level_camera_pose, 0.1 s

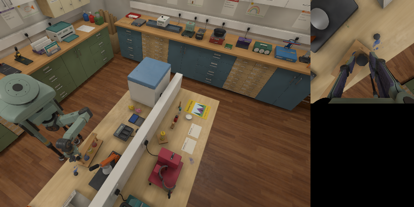R -605 1221 456, 0 100 0, -93 0 -37, 38. Base. Camera 1384, 1 77 64, 100 -1 0
R349805364500600500407500463038 B500500500

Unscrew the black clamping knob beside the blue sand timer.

R349805364500600500400500510038
